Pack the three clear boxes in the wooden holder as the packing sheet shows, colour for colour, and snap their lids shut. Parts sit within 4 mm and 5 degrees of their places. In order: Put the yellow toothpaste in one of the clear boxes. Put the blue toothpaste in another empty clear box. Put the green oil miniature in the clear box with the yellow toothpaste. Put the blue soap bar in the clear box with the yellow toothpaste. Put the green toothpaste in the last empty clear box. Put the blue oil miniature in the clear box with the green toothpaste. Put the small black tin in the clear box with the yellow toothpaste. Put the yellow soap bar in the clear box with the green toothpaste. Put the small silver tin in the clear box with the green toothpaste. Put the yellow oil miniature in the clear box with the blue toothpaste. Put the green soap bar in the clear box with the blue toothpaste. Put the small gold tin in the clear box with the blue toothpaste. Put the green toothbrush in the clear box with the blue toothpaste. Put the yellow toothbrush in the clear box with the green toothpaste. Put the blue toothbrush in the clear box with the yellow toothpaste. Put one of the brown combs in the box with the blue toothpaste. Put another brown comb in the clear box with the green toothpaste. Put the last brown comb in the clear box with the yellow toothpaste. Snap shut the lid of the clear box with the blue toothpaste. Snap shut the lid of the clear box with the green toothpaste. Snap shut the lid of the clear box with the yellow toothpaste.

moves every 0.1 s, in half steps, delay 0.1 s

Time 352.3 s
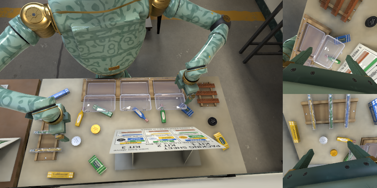C564 R427692300498600500492500600094e361638324 L561694348500600500532500405110e599639409

R503498465499574508460
R494504462502572509476
R490508464503572508500
R487512467503572508500
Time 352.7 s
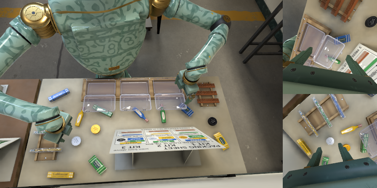C564 R427693292492600504545500590046e366636320 L561694348500600500532500405110e599639409

R486512468504572505500
R483512468504572505500
R481514469506572505500
R484514469508572504500
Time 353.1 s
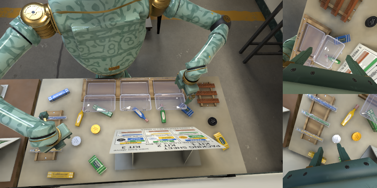C564 R423696285492599513585500553046e368635318 L561694348500600500532500405110e599639409

R485512471507572502500
R485512471507572502500
R484514469507572502500
R486514468507570500500
